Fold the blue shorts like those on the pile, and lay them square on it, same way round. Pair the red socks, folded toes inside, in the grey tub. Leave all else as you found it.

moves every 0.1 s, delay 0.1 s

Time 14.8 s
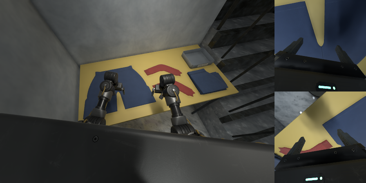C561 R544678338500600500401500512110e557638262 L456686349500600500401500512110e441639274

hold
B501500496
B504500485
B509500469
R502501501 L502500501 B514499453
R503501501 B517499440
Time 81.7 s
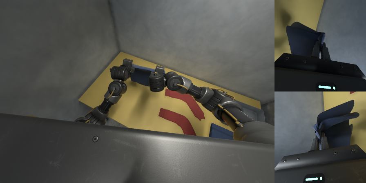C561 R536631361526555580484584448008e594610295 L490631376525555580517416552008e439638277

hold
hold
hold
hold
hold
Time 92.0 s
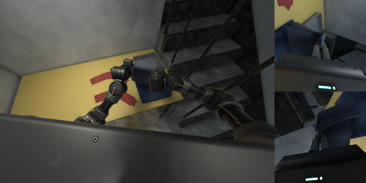C561 R537631361526554580483584448008e596609293 L491631376525555580517416552008e440638279

B500500457
R498499499 L498500499 B500500476
hold
R497499500 L497500500
hold
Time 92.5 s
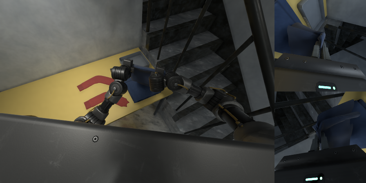C561 R537631361525554580483584448008e594609296 L490631376525555580517416552008e438638277

hold
L500499499
hold
hold
hold
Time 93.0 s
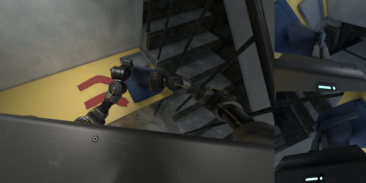C561 R537631361526554580483584448008e594610296 L490631376525555580516416552008e439638277

R499500500
hold
hold
hold
hold
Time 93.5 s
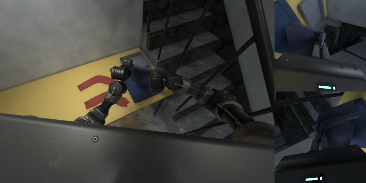C561 R537631361526554580483584448008e594609296 L490631376525555580516416552008e439638277

R500499499
hold
hold
hold
hold
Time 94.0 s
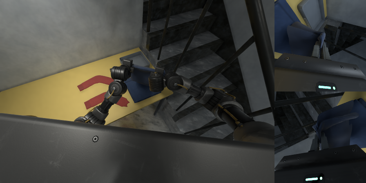C561 R537631361526554580483584448008e594609296 L490631376525555580516416552008e439638277

hold
hold
hold
hold
hold
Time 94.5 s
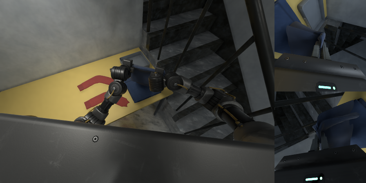C561 R537631361526554580483584448008e594609296 L490631376525555580516416552008e439638277

hold
hold
hold
hold
hold
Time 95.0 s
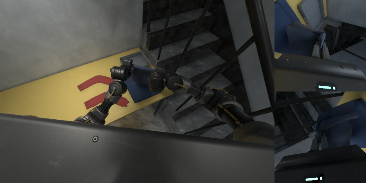C561 R537631361526554580483584448008e594609296 L490631376525555580516416552008e439638277

hold
hold
hold
hold
hold
hold
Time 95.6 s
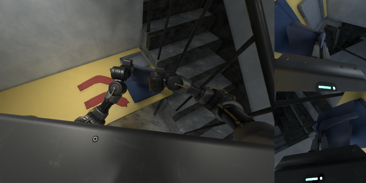C561 R537631361526554580483584448008e594609296 L490631376525555580516416552008e439638277

hold
R500499503500499500500 L499499500500499500500
R499499506500497500500 L498499501500497500500
R498499511500495500500 L496499503500495500500
R497500514500494500500 L494500504500494500500
R497500518500492500500 L493499505501492500500
R496500520500491500500 L492499505501491500500
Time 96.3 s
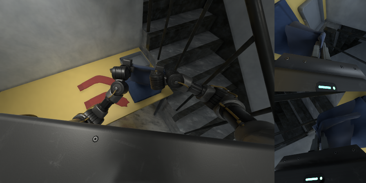C561 R536631366521554581486584447008e596607297 L489631377521555581513416553008e437636281

R496499521500491500500 L492499506500490501500
R495499521500490500500 L492500506500490500500
R495499522500490500500 L493500506500490500500
R495499522500490501500 L492500505500490500500
R494500521500490501500 L493499505500491501500e521494508
